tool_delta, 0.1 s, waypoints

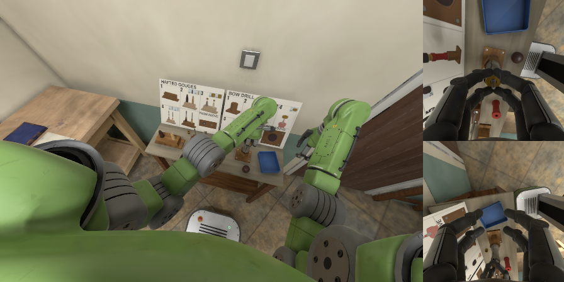R 419 577 302, -1 100 0, -39 -1 -92, 36, tips 19 -25 147, 18 26 147, -18 26 147, -18 -26 147. L 199 644 390, 0 100 -1, -11 -1 -99, 0, tips 19 5 146, 18 -8 145, -18 -7 145, -18 7 145. Base. Camera 810, 0 85 53, 100 0 0

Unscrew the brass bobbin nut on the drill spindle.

R500500500500500500499t500500500i500499499m500500500r500500500 L500500499501500441500t499494497i500511495m500509496r500491496 B500501500
